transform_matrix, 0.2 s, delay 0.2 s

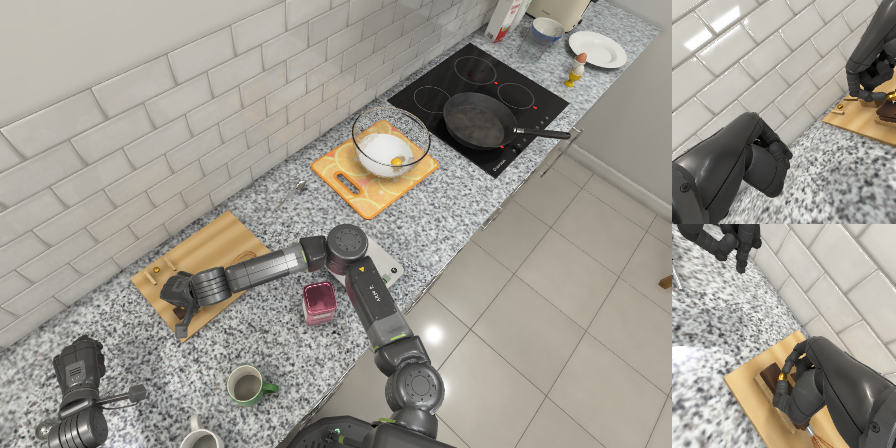R 587 -275 57, 0 0 -100, 100 -4 0, 4, tips 18 33 106, 19 59 108, 6 45 62, -10 42 56, -22 42 51. L 700 -115 100, 34 -37 -87, -59 63 -50, 0, tips 21 -44 80, 17 -47 124, 6 -44 75, -10 -40 66, -22 -38 60. Base. Camera 211 -42 1046, 8 -52 -85, -95 -30 10
right matrix: 0.035 0.999 0.004 0.587 0.999 -0.035 -0.001 -0.275 -0.001 0.004 -1.000 0.057; gripper: 0.004; thumb: 0.018 0.033 0.106; index: 0.019 0.059 0.108; middle: 0.006 0.045 0.062; ring: -0.010 0.042 0.056; little: -0.022 0.042 0.051
left matrix: -0.729 -0.593 0.341 0.700 -0.685 0.630 -0.367 -0.115 0.003 -0.501 -0.865 0.100; gripper: 0.000; thumb: 0.021 -0.044 0.080; index: 0.017 -0.047 0.124; middle: 0.006 -0.044 0.075; ring: -0.010 -0.040 0.066; little: -0.022 -0.038 0.060
base: 0.000 0.000 0.000

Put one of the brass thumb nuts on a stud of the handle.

right matrix: 0.035 0.999 0.004 0.589 0.999 -0.035 -0.001 -0.278 -0.001 0.004 -1.000 0.054; gripper: 0.000; thumb: 0.018 0.042 0.102; index: 0.020 0.051 0.103; middle: 0.006 0.045 0.063; ring: -0.010 0.043 0.056
left matrix: -0.729 -0.594 0.341 0.700 -0.685 0.630 -0.367 -0.115 0.003 -0.501 -0.866 0.100; index: 0.017 -0.048 0.124; ring: -0.010 -0.040 0.067
